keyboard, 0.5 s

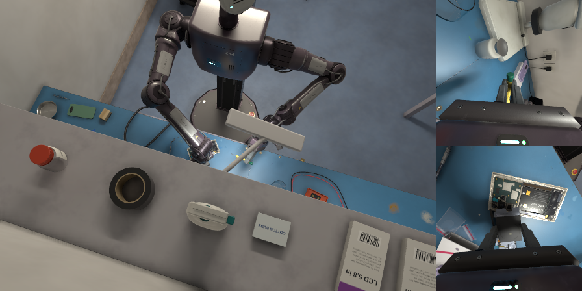R -79 1423 330, -2 100 5, 81 -1 58, 52. L 140 1290 307, -47 57 -67, -51 -80 -33, 8. Base. Camera 1459, 0 96 28, 100 0 0

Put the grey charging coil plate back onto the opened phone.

R> d3 f1 w15 e21 x3 L> x8
